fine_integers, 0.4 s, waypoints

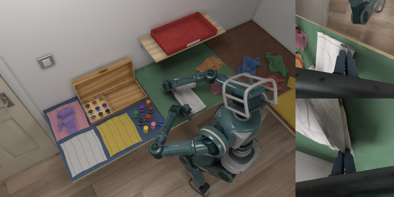R 610 -43 38, 40 -51 -76, 20 86 -47, 4. L 326 29 35, -16 -63 -76, 18 73 -65, 4. Base. Camera -69 864 1570, 38 -39 -84, -70 -72 2
60956,-4256,3788,1144,25884,-7255,419,32550,2901,3468,-3426,-28417,10582,376,0,0,0

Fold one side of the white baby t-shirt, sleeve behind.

61162,-3593,3070,1120,25904,-7300,533,32739,3594,2672,-3373,-28264,10822,0,-2,9,-1
